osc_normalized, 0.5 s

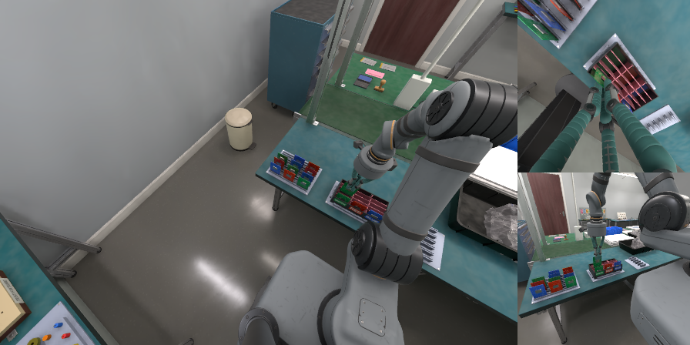R 511 101 901, 0 0 -100, 100 0 0, 5. Base. Camera -3 207 1585, 45 30 -84, 56 -83 0

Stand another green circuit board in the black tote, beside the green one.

[0.000, -0.004, -0.324, 0.000, 0.000, 0.000, 1.00, 0.000, 0.000, 0.000]
